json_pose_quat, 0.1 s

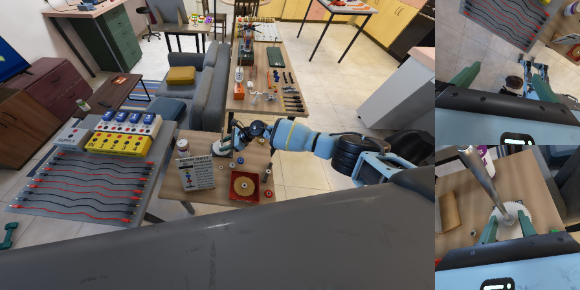R 579 -104 52, 21 71 -67, 96 -28 0, 44. L 309 430 510, 0 0 -100, 0 -100 0, 110. Base. Head -9 55. Camera 171 -12 652, 56 -9 -82, -16 -99 0
{"right": {"position": [0.579, -0.104, 0.052], "rotation": [0.243, -0.733, -0.547, -0.323], "gripper": 0.044}, "left": {"position": [0.309, 0.430, 0.510], "rotation": [0.001, -1.000, 0.000, 0.002], "gripper": 0.110}, "base": [0.000, 0.000, 0.000], "head": [-0.164, 0.961]}

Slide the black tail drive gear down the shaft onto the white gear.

{"right": {"position": [0.579, -0.105, 0.053], "rotation": [0.243, -0.734, -0.546, -0.324]}}
